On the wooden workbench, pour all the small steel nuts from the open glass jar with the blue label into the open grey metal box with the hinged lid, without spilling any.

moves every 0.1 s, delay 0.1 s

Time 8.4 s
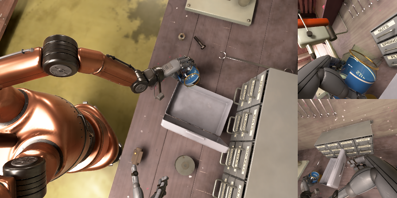C579 R499658229516545588583543464081t513490603i518589604m503590605r489590602e400597200 L537723323573568504446561443073t513506604i517420606m503420606r489419602e436653311

L499498500
hold
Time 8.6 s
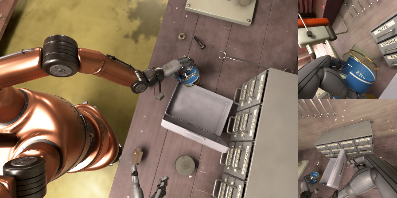C579 R499658229516545588583543464081t513490603i518589604m503590605r489590602e400597200 L537723323573568504446561442073t513506604i517420606m503420606r489419602e436653311

hold
hold
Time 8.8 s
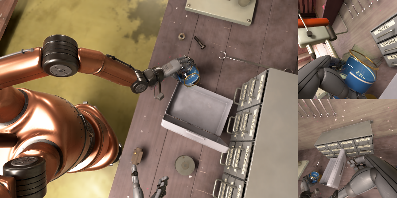C579 R499658229516545588583543464081t513490603i518589604m503590605r489590602e400597200 L537723323573568504446561442073t513506604i517420606m503420606r489419602e436653311

hold
L499498497504502501500
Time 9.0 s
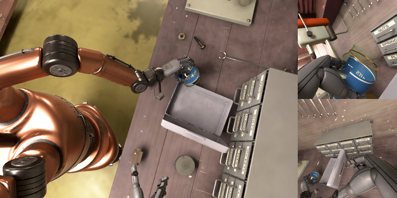C579 R499658229516545588583543464081t513490603i518589604m503590605r489590602e400597200 L537723323573568504446561442073t513506604i517420606m503420606r489419602e436653311

L499498495508504503500
L499500494512506504500
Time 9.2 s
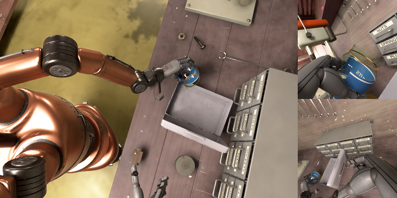C579 R499659229516545588583543464081t513490603i518589604m503590605r489590602e400597200 L537723322572570506443563448073t513506604i517420606m503420606r489419602e436652310

L500501494515508504500
L502503495517508504500
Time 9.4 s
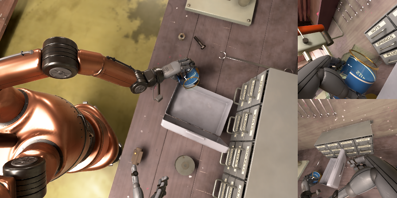C579 R499658229516545588583543464081t513490603i518589604m503590605r489590602e400597200 L537723321570571509439566455073t513506604i517420606m503420606r489419602e436652309

L504502496518508504500i501521501
L504503496518508504500
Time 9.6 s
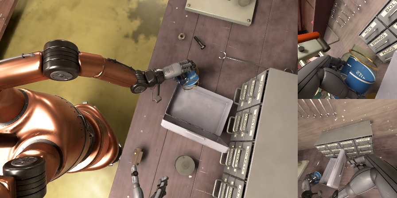C579 R499658229516545588583543464081t513490603i518589604m503590605r489590602e400597200 L538724320569571514435569467073t513506604i517420606m503420606r489419602e437653308

L504502497518507503500
L504502496518507503500
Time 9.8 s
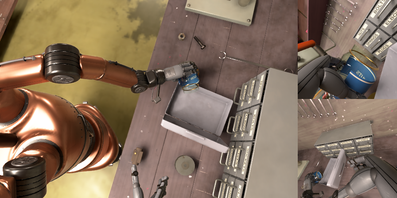C579 R499659229516545588583543464081t513490603i518589604m503590605r489590602e400597200 L539725320568571519432570481073t513506604i518420606m503420606r489419602e437654306

L504502494518507502500
L503500494518507501500t498469502
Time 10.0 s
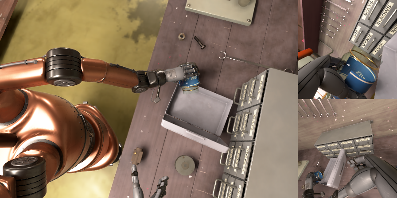C579 R499658229516545588583543464081t513490603i518589604m503590605r489590602e400597200 L540726319567570525429570494073t513506604i518420606m503420606r489419602e438656304

L502500493517506501500
L502499493516505501500
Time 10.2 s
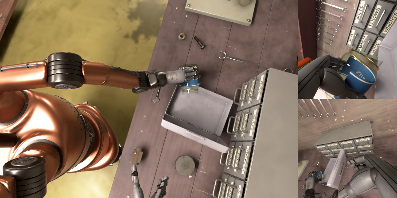C579 R499659229516545588583543464081t513490603i518589604m503590605r489590602e400597200 L541726318568566531429570508074t512506604i518420606m503420606r489419602e438657301

L502499493516505501500
L502499493515505500500t501463501i499520500r501505500
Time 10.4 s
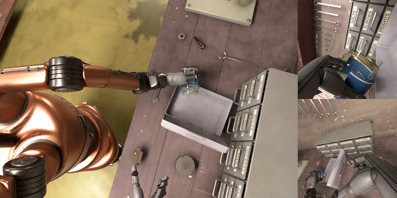C579 R499658229516545588583543464081t513490603i518589604m503590605r489590602e400597200 L541726316569563536429568519074t512507604i518420606m503420606r489419602e439658299

L501498493515504499500
L500498492515504499500
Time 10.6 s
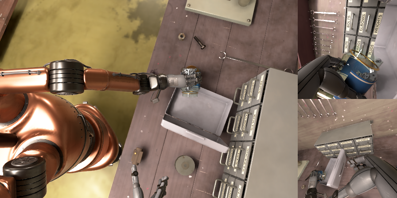C579 R499659229516545588583543464081t513490603i518589604m503590605r489590602e400597200 L542726315571558540430565529073t513506604i518420606m503420606r490419602e439660297

L500498492515504500500
L500497491514504500500
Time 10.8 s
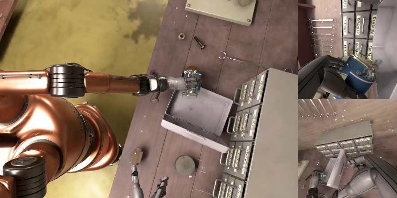C579 R499659229516545588583543464081t513490603i518589604m503590605r489590602e400597200 L542726313572552545431560540073t514506604i517420605m503420606r490419602e439661293

L500497491514503499500
L500497491515503498500
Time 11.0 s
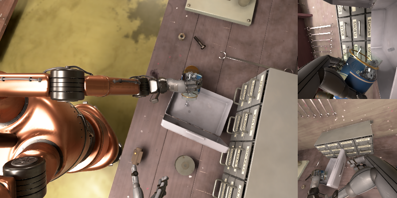C579 R499658229516545588583543464081t513490603i518589604m503590605r489590602e400597200 L542725311574547549433556548073t514506604i517420605m503420606r490419602e439662291

L499496491515503498500
L498496490515503498500
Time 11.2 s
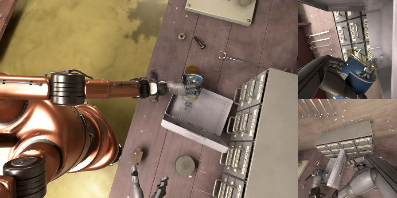C579 R499659229516545588583543464081t513490603i518589604m503590605r489590602e400597200 L543725309576539552435551556073t514506604i517420605m503420606r490419602e439663288

L498495489516503498500
L498495489517503498500
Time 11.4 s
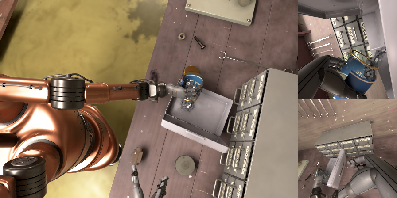C579 R499658229516545588583543464081t513490603i518589604m503590605r489590602e400597200 L542724308577534554437547562073t514506605i517420605m503420606r490419602e439663287

L498495489518503498500
L498495489518503498500
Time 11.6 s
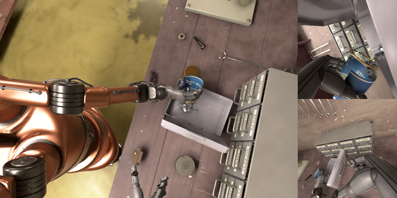C579 R499658229516545588583543464081t513490603i518589604m503590605r489590602e400597200 L542722304579523556439537570073t514505605i517420605m503420606r490419602e438664282

L498495489517502497500
L498496491514502497500
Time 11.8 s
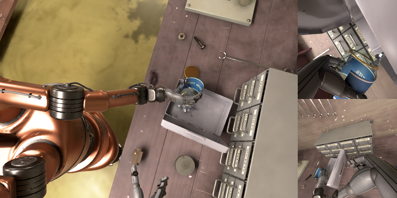C579 R499658229516545588583543464081t513490603i518589604m503590605r489590602e400597200 L542721303581516557441530575073t514505605i517420605m503420606r490419602e438665280

L498497493510501498500
L498498496505500499500
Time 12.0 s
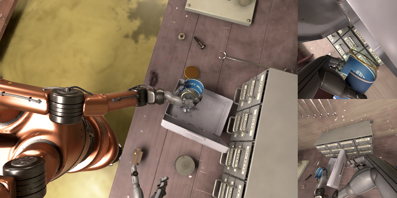C579 R499658229516545588583543464081t513490603i518589604m503590605r489590602e400597200 L542720301582508557443524578073t514505605i517420605m503420606r490419602e438666278

L499499499502500500500
Le500502497
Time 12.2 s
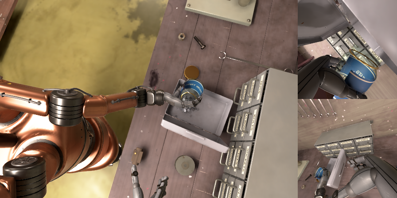C579 R499658229516545588583543464081t513490603i518589604m503590605r489590602e400597200 L541720300582506558443522579073t514505605i517420605m503420606r490419602e438666277

hold
hold
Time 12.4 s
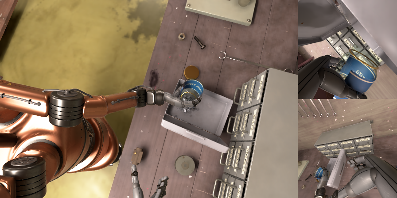C579 R499658229516544588583543464081t513490603i518589604m503590605r489590602e400596200 L541720300582506557443522579073t514505605i517420605m503420606r490419602e437667276

hold
L500500502496500501500
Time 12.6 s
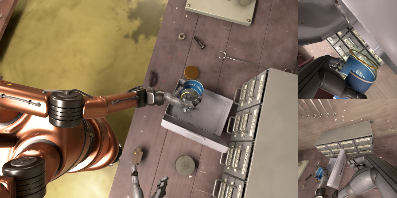C579 R499659229516544588583543464081t513490603i518589604m503590605r489590602e400596200 L541720300582507557443522579073t514505605i517420605m503420606r490419602e437667276

L501500505492499501500
L501501509487498502500
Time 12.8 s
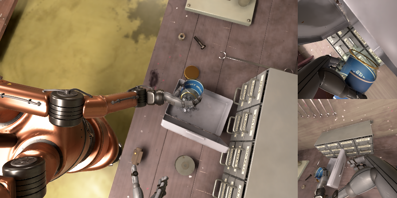C579 R499658229516545588583543464081t513490603i518589604m503590605r489590602e400596200 L542720301581511557442525577073t514505605i517420605m503420606r490419602e438666277

L502502511483498503500
L501502512481498503500
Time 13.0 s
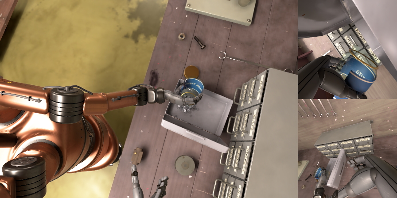C579 R499658229516545588583543464081t513490603i518589604m503590605r489590602e400596200 L542721303580517557441531574073t514505605i517420605m503420606r490419602e438665278

L501501512482497503500
L501502512482497503500
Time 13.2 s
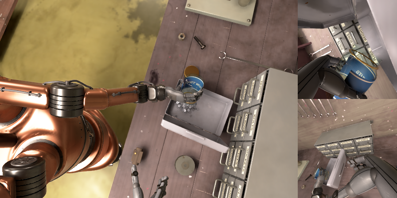C579 R499658229516545588583543464081t513490603i518589604m503590605r489590602e400596200 L542722305579527555439540568073t514505605i517420605m503420606r490419602e438664282

L501500511482497502500
L500500511481496502500
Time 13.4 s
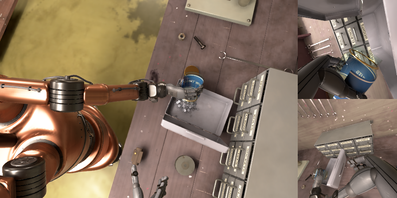C579 R499658229516545588583543464081t513490603i518589604m503590605r489590602e400596200 L542723309576538552436549558073t514505605i517420605m503420606r490419602e439662287

L500499512481496502500
L499499511482496501500
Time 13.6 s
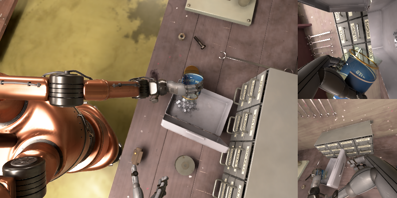C579 R499658229516545588583543464081t513490603i518589604m503590605r489590602e400596200 L542723311574547549433556548073t514505605i517420605m503420606r490419602e439660290

L499498510483495501500
L498499510482495501500
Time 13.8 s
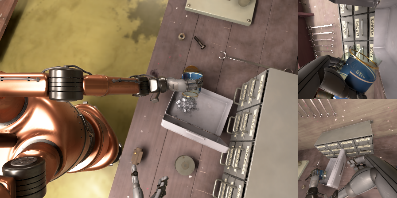C579 R499658229516545588583543464081t513490603i518589604m503590605r489590602e400596200 L542723313572553545431561538073t514505605i517420605m503420606r490419602e439659293

L498498509482495500500
L497499509482495500500
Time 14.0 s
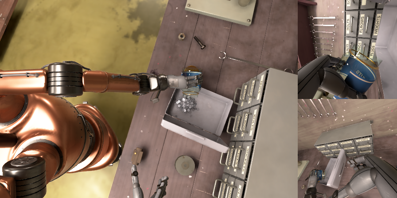C579 R499658229516545588583543464081t513490603i518589604m503590605r489590602e400596200 L542723315570559540430566527073t514505605i517420605m503420606r490419602e439657296

L497498508482495500500
L497498506482494500500
